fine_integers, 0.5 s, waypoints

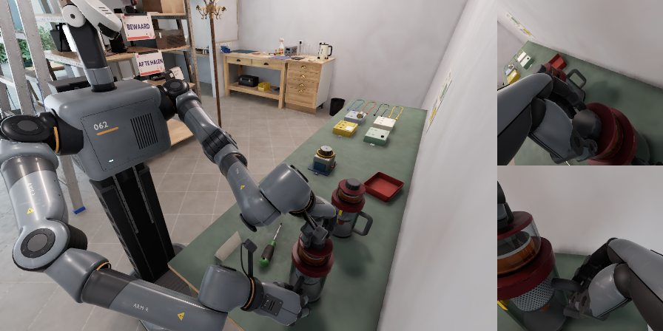R 724 42 107, -2 69 -73, 100 3 0, 9, tips 17 34 123, 25 59 125, 6 60 124, -14 43 56. L 716 130 231, 0 1 -100, -29 -96 -1, 43, tips 17 -17 124, 26 -76 125, 6 -76 124, -13 -40 67. Camera 821 -255 686, -53 64 -56, 77 64 0
72419,4164,10717,-17452,-18058,-6961,950,1688,3357,12311,2457,5889,12456,560,6023,12376,-1358,4300,5606,71579,12980,23080,-31010,4621,-1,4299,1669,-1666,12380,2619,-7615,12491,560,-7616,12436,-1310,-4022,6666

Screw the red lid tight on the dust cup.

72431,4208,10785,-17456,-18035,-6968,0,2294,6361,11004,2361,4321,11836,560,4655,11713,-1339,4311,5608,71877,13063,22955,-30259,8597,-14,2113,1815,-3781,11928,2516,-6482,12286,560,-6680,12174,-1310,-4022,6366
